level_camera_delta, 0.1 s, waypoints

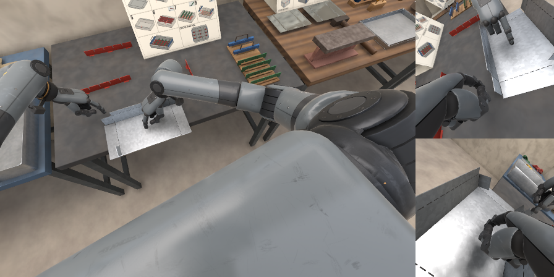R -202 642 388, 7 100 3, -92 8 -38, 0, tips 35 77 94, 29 110 121, 6 40 65, -13 38 60. L -474 595 372, -17 97 -18, -73 -25 -64, 0, tips 35 -77 94, 30 -110 121, 6 -41 64, -13 -37 59. Base. Camera 1458, 0 91 42, 100 0 0

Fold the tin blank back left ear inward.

R504519496503500491500t500500500i500496501m500500501r500500501 L500520490500506500500t500500500i500501500m500500500r500500499 B500500500
